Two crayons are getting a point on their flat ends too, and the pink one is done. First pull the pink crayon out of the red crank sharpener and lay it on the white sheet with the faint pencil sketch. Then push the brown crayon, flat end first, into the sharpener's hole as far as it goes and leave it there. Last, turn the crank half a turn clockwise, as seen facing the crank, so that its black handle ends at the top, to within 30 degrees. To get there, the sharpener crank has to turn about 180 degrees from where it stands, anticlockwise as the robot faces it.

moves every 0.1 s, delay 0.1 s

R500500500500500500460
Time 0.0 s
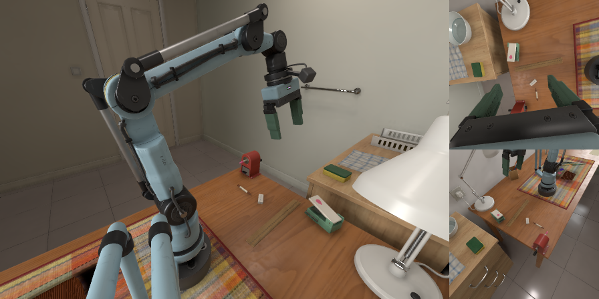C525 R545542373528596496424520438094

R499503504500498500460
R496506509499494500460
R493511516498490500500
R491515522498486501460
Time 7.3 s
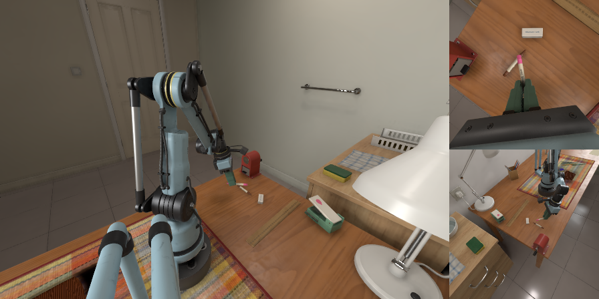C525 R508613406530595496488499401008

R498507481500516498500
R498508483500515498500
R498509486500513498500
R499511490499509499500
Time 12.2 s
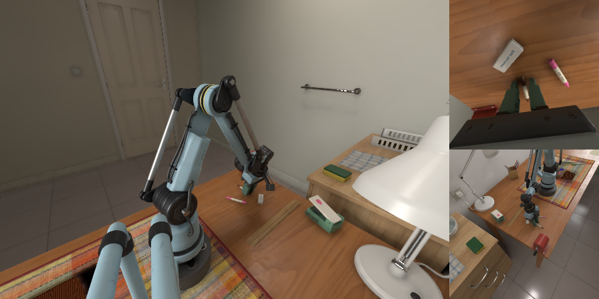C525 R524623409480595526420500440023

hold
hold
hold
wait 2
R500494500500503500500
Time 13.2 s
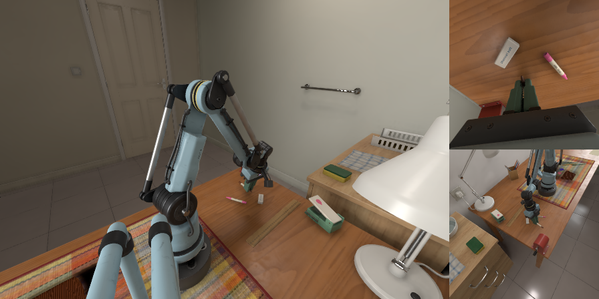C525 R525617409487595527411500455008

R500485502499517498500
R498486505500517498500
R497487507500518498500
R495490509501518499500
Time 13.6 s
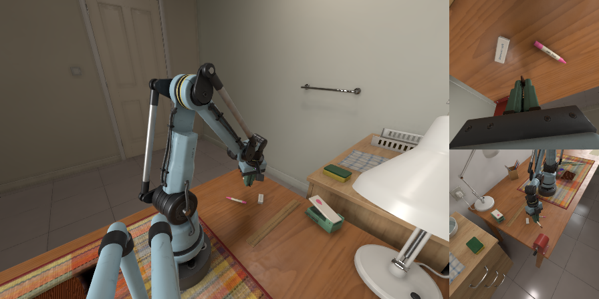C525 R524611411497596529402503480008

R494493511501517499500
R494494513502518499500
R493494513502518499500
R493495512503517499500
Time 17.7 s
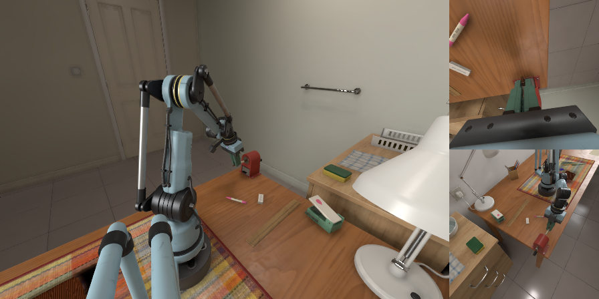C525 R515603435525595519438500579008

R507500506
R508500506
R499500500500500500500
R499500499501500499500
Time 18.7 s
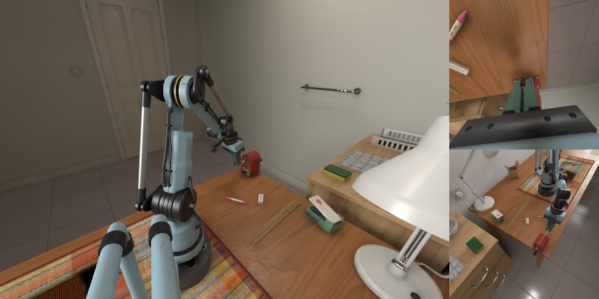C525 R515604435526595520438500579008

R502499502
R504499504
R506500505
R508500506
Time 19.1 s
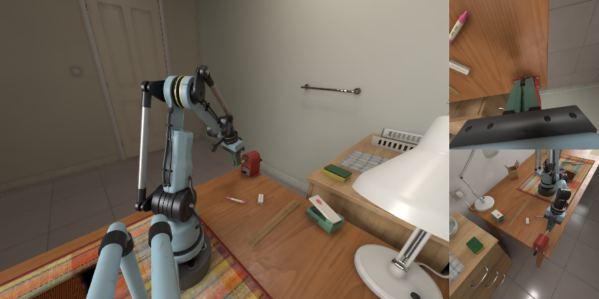C525 R515603435524595518438500579008

R500500500500500500500
R499500499501500499500
hold
hold
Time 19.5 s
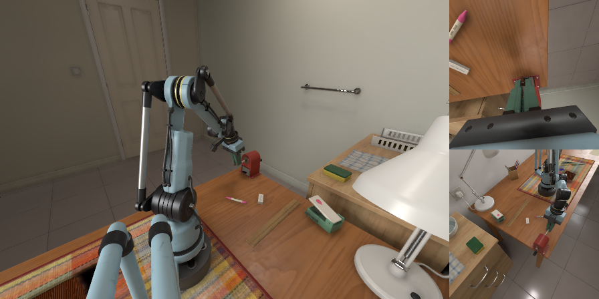C525 R516603436525595519438500579008

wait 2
R499500500500500499500
R500500500501500499500
R501500501
R503499502
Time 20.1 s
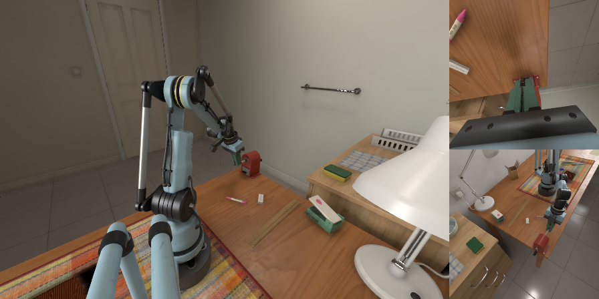C525 R516604436526595520438500579008

R503499503
hold
R503500502
hold
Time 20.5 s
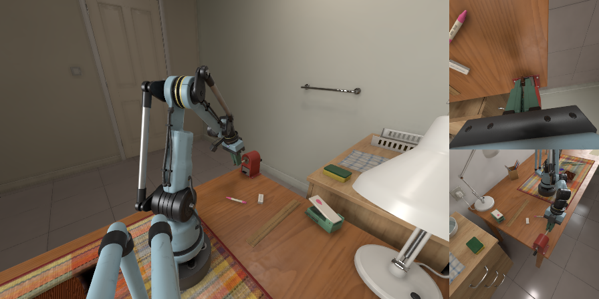C525 R516603436525595519439500579008

R502500502
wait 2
R502499503
R502499502
R503499501
hold
R503500501
R503501501
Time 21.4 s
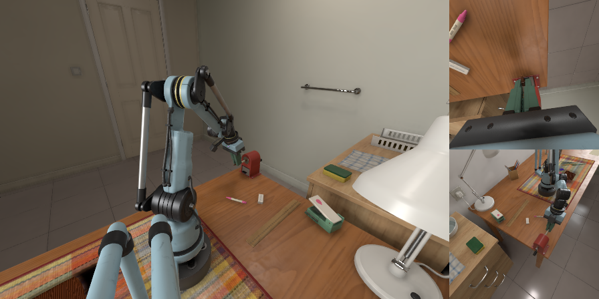C525 R516603435525595519438500579008

hold
R502501502
R502500503
hold
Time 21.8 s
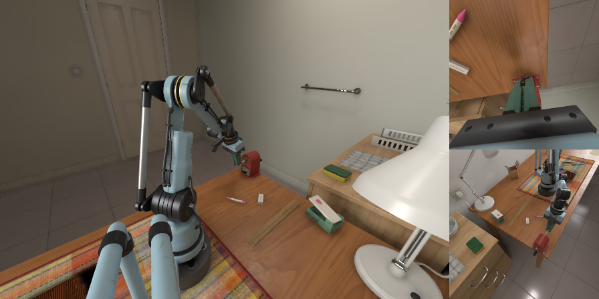C525 R516603436525595520438500579008

R501500502
R501499502
R502499502
hold
R503499501
hold
R502500502
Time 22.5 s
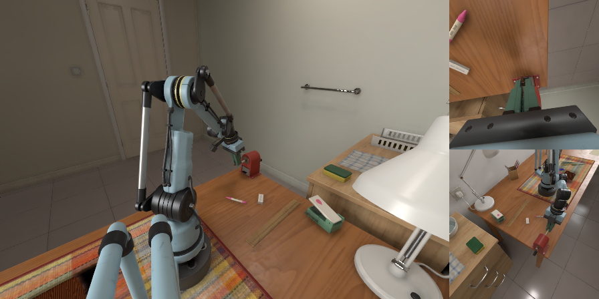C525 R516603435525595519438500579008

hold
R503499501
R503500502
R502500502
R502500502502500500500
hold
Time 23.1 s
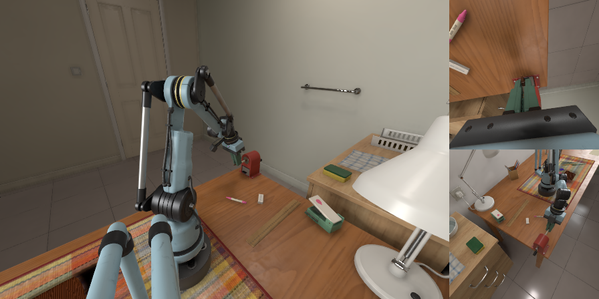C525 R516603436524595520438499579008

R502500502501500499500
R502500502499500497500
R502500502498500497500
R502499502500499499500
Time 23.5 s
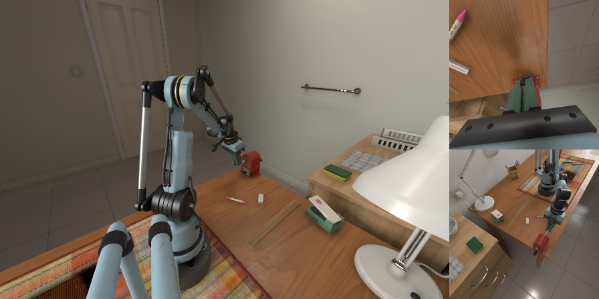C525 R516603436526595518439502579008

R502500502503499501500
R502500502504500501500
R502500502502500500500
R502500502499500498500
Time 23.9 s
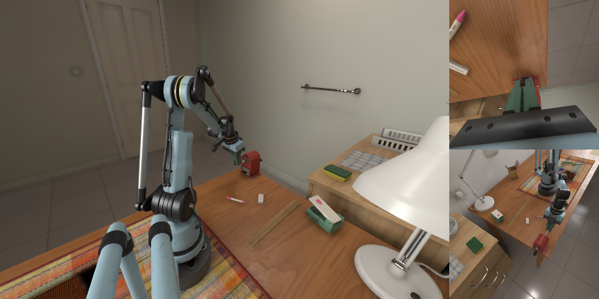C525 R516603436524595520438499579008

R503500501498500497500
hold
R502500501502500500500
R502501502503500501500
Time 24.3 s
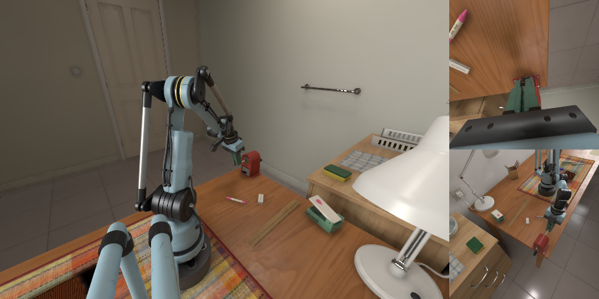C525 R516603436525595520438500579008

R503501501
R503501501500500499500
R502501502498500497500
hold
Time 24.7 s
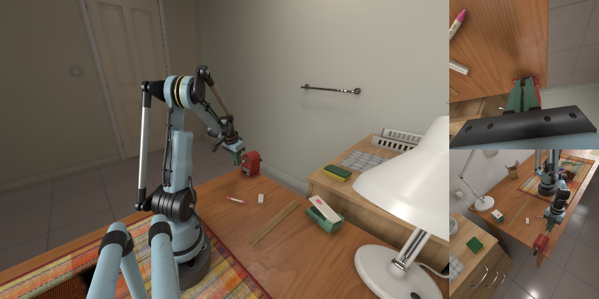C525 R516604436526595518439502579008

R502500502501500500500
R502500502503500502500
R501500503503500501500
R501500503501499499500
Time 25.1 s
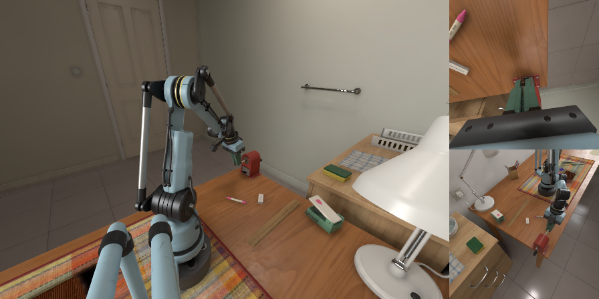C525 R516604436525595520439499579008

R502499502499499497500
R502498502
hold
R502498502503500501500
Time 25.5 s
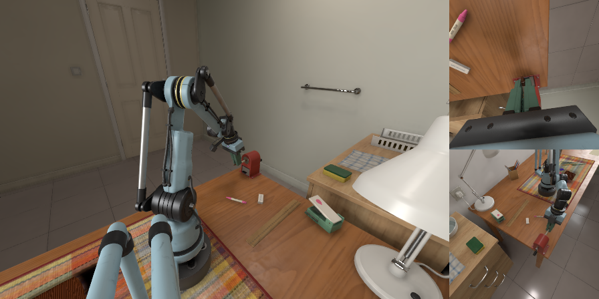C525 R516603436526595518438501579008

R502498502504500501500
R503499501502499499500
R502499502500499498500
R502500502499500498500
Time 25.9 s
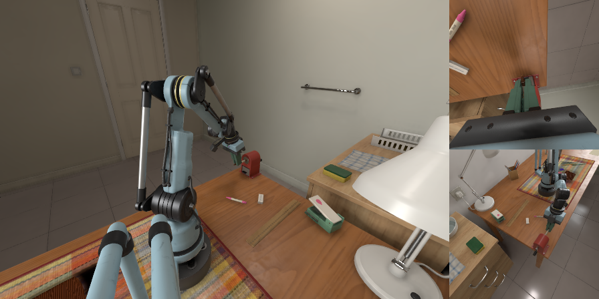C525 R516603436524595520438499579008

R502500502500500498500
R502500502
hold
R502500502500500498500
R503501501
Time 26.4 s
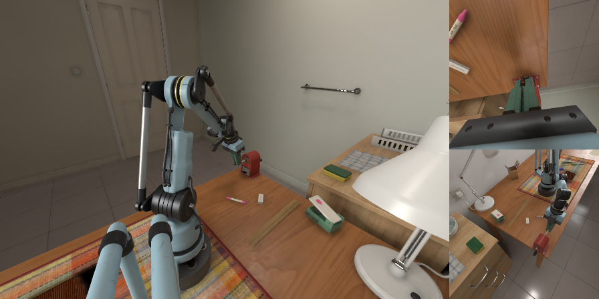C525 R516603436525595519438501579008

hold
R502501502502500500500
R502501502503500501500
R502501501
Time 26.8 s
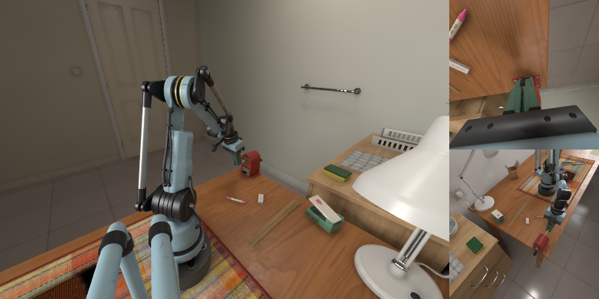C525 R516603436526595520439500579008

R503501501500500499500
R502501501498500498500
R502500502
R502500502501500500500
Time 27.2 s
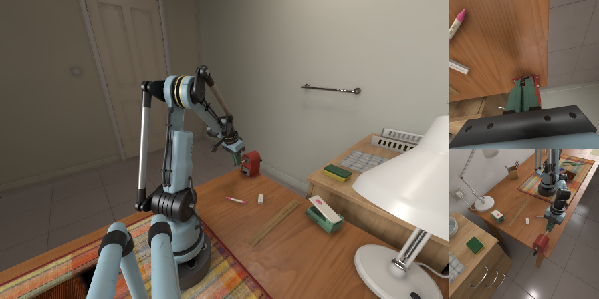C525 R516603436526595519438501579008

R502501502503500501500
R502500502
R502500502500500499500
R502499502498500498500
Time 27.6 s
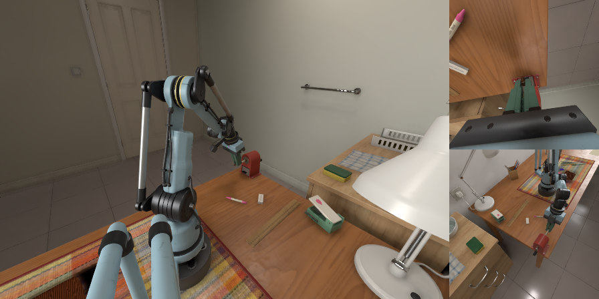C525 R516603436525595520439500579008

hold
R502500501501499499500
R502500502503499500500
hold
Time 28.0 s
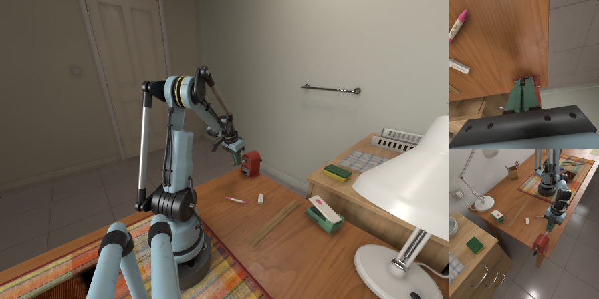C525 R516603436525595519438500579008

hold
R502499502500500499500
R502499502500500498500
hold
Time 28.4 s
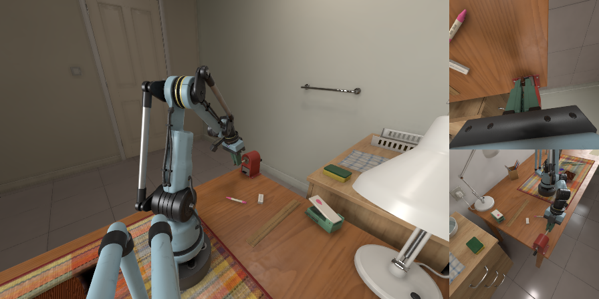C525 R516603436525595519439501579008

R503500501
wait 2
R502500501501500499500
hold
R503500501
R503500501499500498500
R504500500498500497500
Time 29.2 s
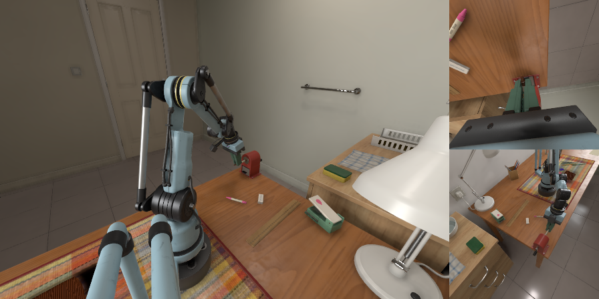C525 R516603436525595519438501579008

hold
R503500501500500499500
R502501501502501501500
R502501502503501501500
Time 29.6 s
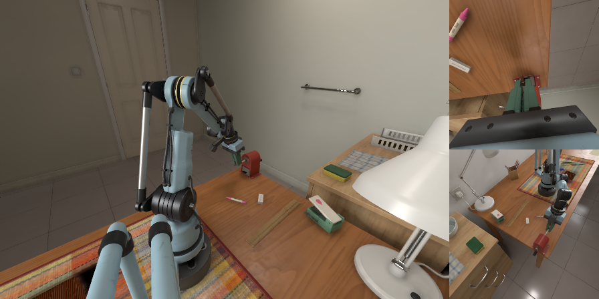C525 R516603436526595518438503578008

R503501501501500499500
R503501501498500498500
R502500502498500497500
R502500502500500499500
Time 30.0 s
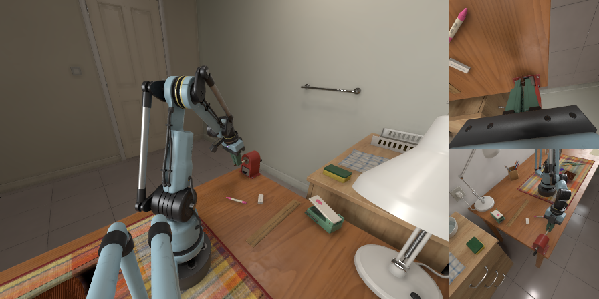C525 R516604436527595518438503578008

R501500502502500501500
R501499503503500501500
R502499502
R502498502500500498500
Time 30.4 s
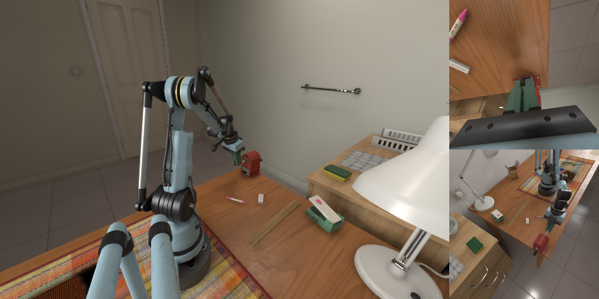C525 R516603436526595518438501579008

R503498501498500497500
R503499501500500498500
R503499501503500500500
R502499502
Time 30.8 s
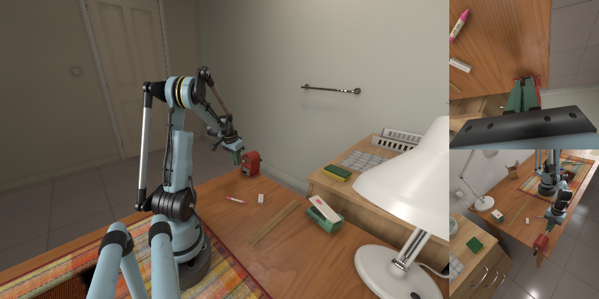C525 R516603436526595518438502579008

R502499503502500500500
hold
R502500502
R502500502501499498500
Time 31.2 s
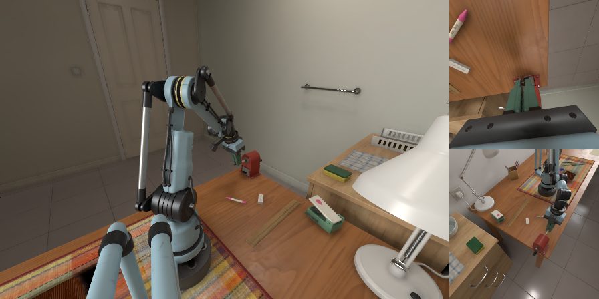C525 R516603436525595518439501579008

hold
R502500501
R503501501499500497500
R503501501498500497500
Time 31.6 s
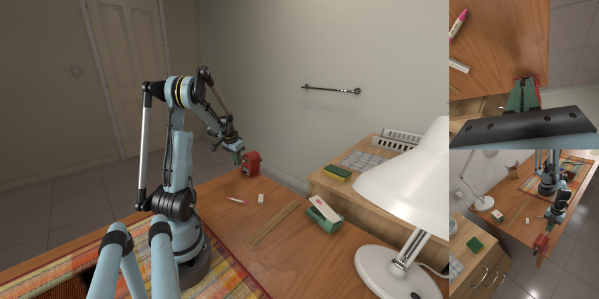C525 R516603436527595518438503579008

R503500501
R502500501501500500500
R502500501503500501500
R502501501
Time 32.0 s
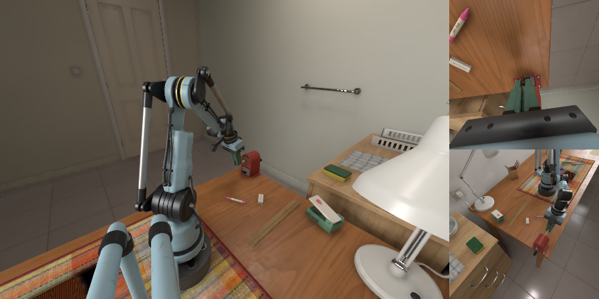C525 R516603436526595518438502578008

R503501501500500499500
R503500501498500497500
hold
R502500502500501499500
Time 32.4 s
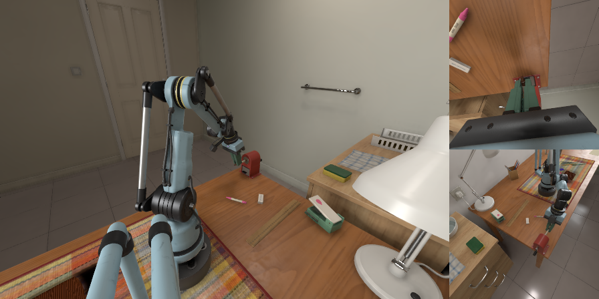C525 R516603436527595517438504578008

R502500502503501501500
hold
R503500501501500499500
R503499501499500498500
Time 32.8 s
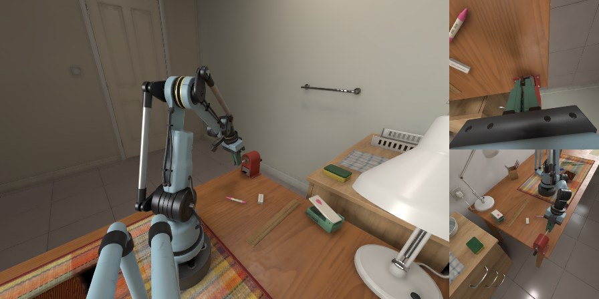C525 R516603436526595518438502579008

R503499500498500497500
R503500501500500498500
R503500501502500500500
R503500501503500501500
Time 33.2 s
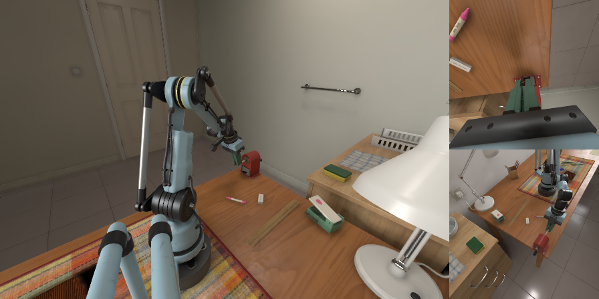C525 R516603436527595517438504578008

hold
R503500500499501498500
R503501501498501497500
hold
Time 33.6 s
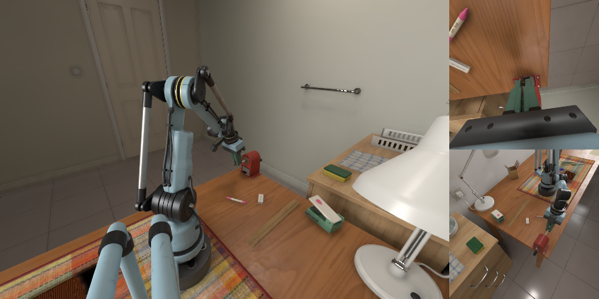C525 R516603436527595517438503578008

R502501501501500500500
R502501502503500501500
hold
R502501502500500499500
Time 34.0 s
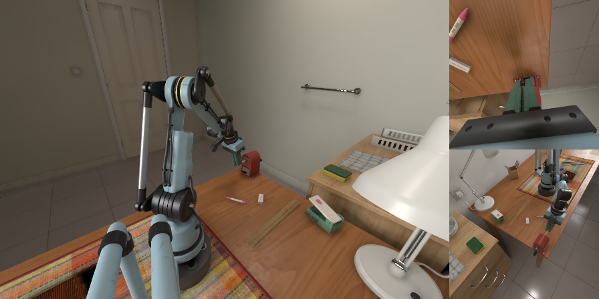C525 R516604436526595518438502579008

R502500502498500497500
hold
R502499502501500500500
R502499502503500501500
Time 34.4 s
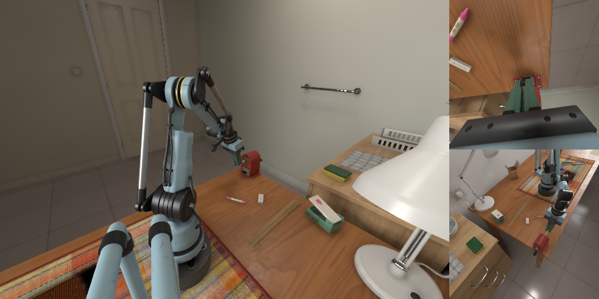C525 R516603436527595516438504579008

R502498502503500501500
R502499502501500499500
R503499501499500497500
R503499500
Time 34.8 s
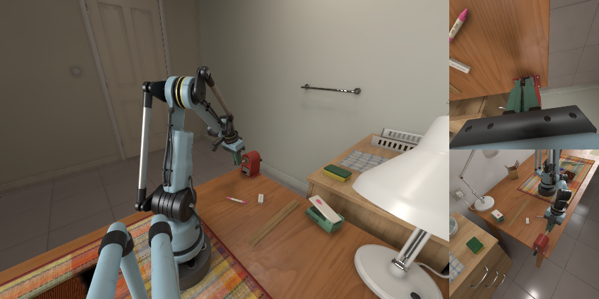C525 R516603436527595517438503579008

R503499501
R503500501502500500500
R503500501503500501500
R503499501502500499500
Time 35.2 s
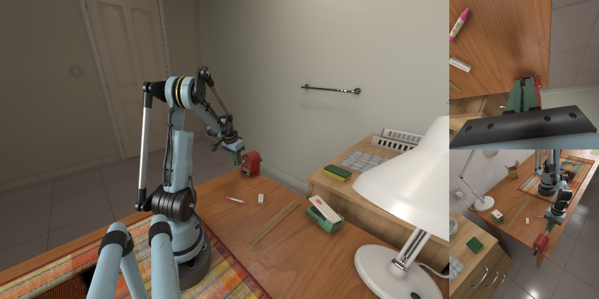C525 R516603436526595518438502578008

R503500501499501497500
R503500501498501497500
hold
R502500502502500500500
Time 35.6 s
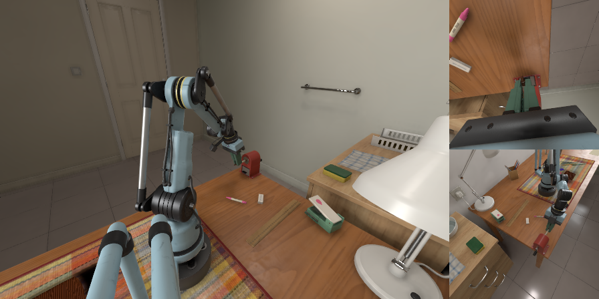C525 R516603436527595516438504578008

R502501502503500501500
R503500501
R503500501500500498500
R502501501498500497500
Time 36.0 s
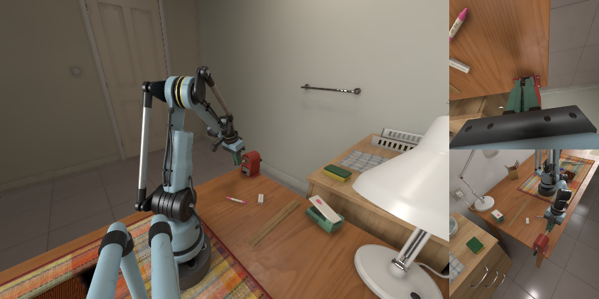C525 R516603436526595518438502578008

R503500501
R502499502501500500500
R502500502503500501500
R503500501
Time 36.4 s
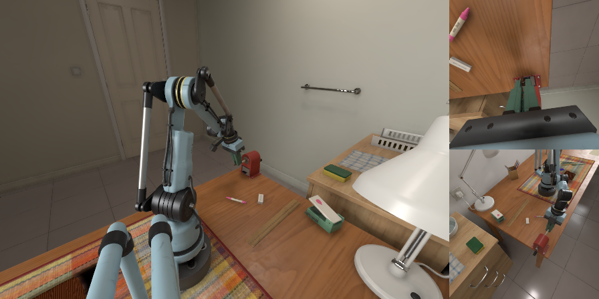C525 R516603436527595517438503578008

R503500501502500500500
hold
hold
R503500502
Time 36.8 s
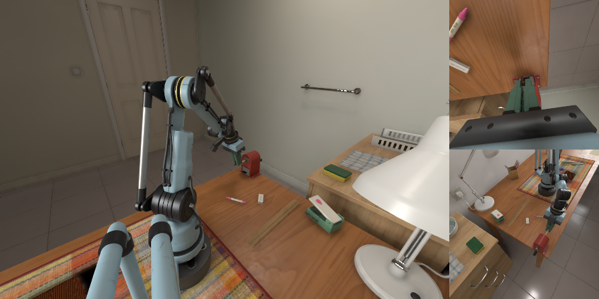C525 R516603436525595518438501578008

R505500503
R507500504501501499500
R509500506
R511500507
R512500508
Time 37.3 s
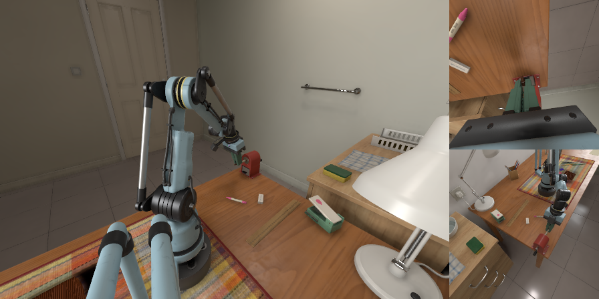C525 R517603436524595518438501579008

R512500508
R512500508
R512500508
R512500508
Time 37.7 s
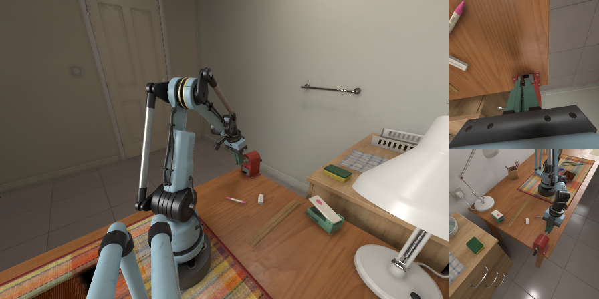C525 R519603438524596517438501579008

R512500508
R512500508
R512500508
R512500508
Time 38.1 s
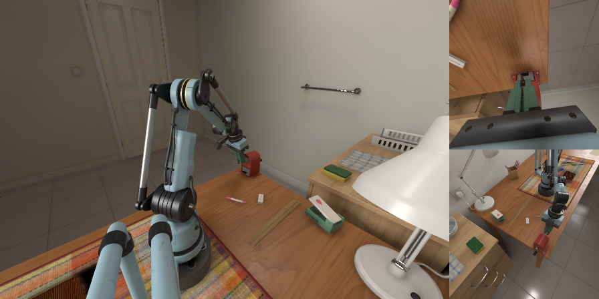C525 R521603439524595517438501579008

R512500508
R512500508
R512500508
R512500508
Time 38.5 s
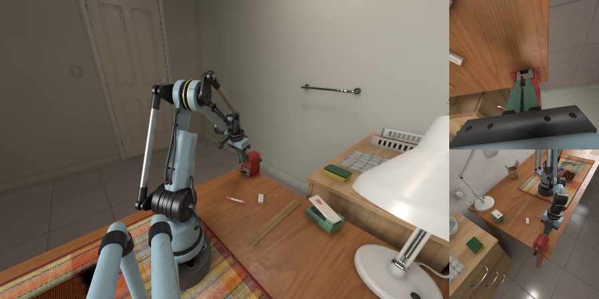C525 R522603441524595517438501579008

R512500507
hold
hold
R506500502
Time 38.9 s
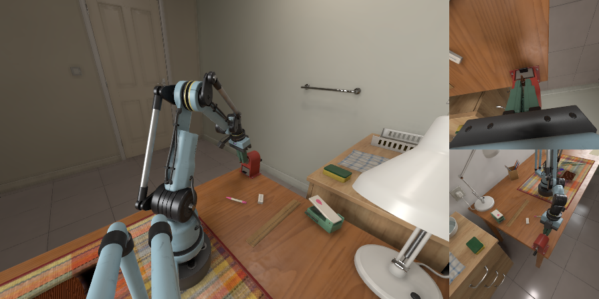C525 R523603441524596517438501579008

R502500500502500496512
R502500499
hold
hold
